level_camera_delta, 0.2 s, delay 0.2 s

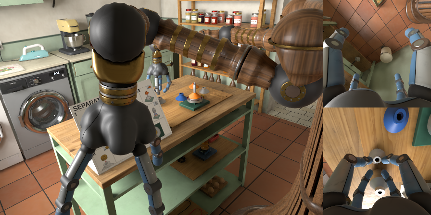R -49 580 1420, 0 100 0, -14 0 -99, 43, tips 0 -31 179, 32 0 178, 0 31 178, -32 0 179. L -106 335 359, -14 99 0, 69 10 72, 195, tips 0 110 179, 110 0 179, 0 -110 179, -110 0 179. Base. Camera 1491, -3 44 90, 100 6 0

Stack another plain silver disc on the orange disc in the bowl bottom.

R500522500500500500501t500500500i500500500m500499500r501500500 L500500500500500500500 B500500500
